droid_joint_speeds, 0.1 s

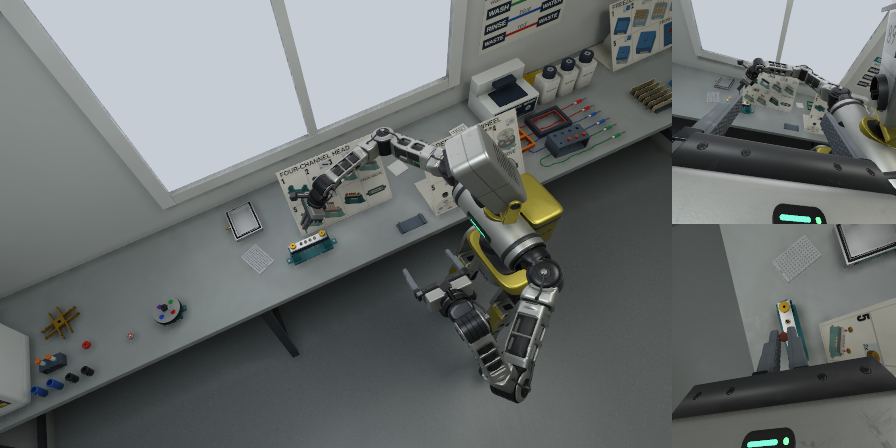R joints 66 68 -63 90 -112 66 27, 555 -421 207, 52 -4 -85, -8 -100 0, 11. L joints 71 38 -15 108 -56 82 -11, 346 97 560, -5 -97 -25, -100 5 3, 110. Torso joints 457. Base. Camera 647 560 1629, -11 -54 -83, -90 42 -15

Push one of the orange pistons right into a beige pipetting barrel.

[-0.18, -0.07, -0.06, -0.19, -0.02, -0.32, -0.21, 1.00, 0.00, 0.00, 0.01, 0.01, 0.00, 0.00, 0.01, 0.00, 0.000, 0.000, 0.000, 0.00]
